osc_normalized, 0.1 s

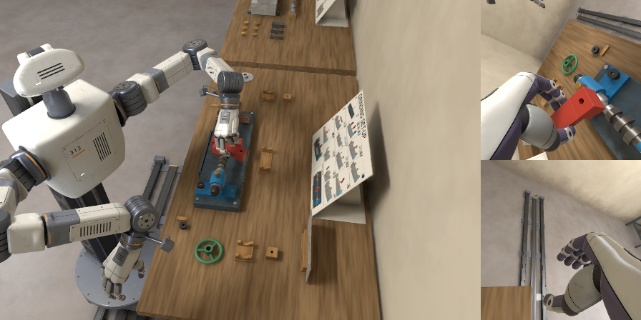R 493 -209 166, 1 0 -100, 1 -100 0, 56, tips 15 11 124, 21 83 126, 4 83 125, -12 83 122, -27 85 109. L 420 323 203, 23 6 -97, -26 96 0, 30, tips 16 -24 124, 24 -68 125, 7 -68 125, -10 -42 56, -22 -41 51. Base. Camera 992 -400 1145, -40 55 -74, 81 59 0

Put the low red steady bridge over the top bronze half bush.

[0.000, 0.000, 0.000, 0.000, 0.000, 0.000, -0.18, 0.000, 0.000, 0.000, 0.000, 0.000, 0.000, 0.000, 0.000, 0.000, 0.000, 0.000, 0.000, 0.000, 0.000, 0.000, 0.000, 0.000, 0.000, 0.000, 0.000, 0.000, 0.69, 0.000, 0.000, 0.000, 0.000, 0.000, 0.000, 0.000, 0.000, 0.000, 0.000, 0.000, 0.000, 0.000, 0.000, 0.000, -0.016, 0.031, 0.076]
